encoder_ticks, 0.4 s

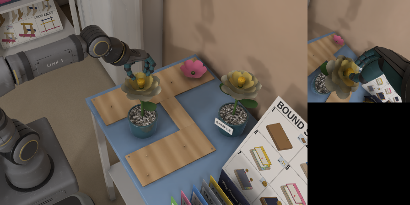R joints -26 -20 -25 111 -13 46 4, 444 -22 1046, 7 -3 -100, 100 0 7, 29, tips 12 19 104, 17 60 105, 3 60 105. Torso joints 429. Camera 97 -735 1859, 31 56 -77, 87 -49 -1
1750,1823,1763,3309,1902,2573,2093,29,12,19,104,17,60,105,3,60,105,429

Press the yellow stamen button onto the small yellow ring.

1763,1753,1808,3256,1884,2697,2105,29,13,19,104,17,60,105,3,60,105,429
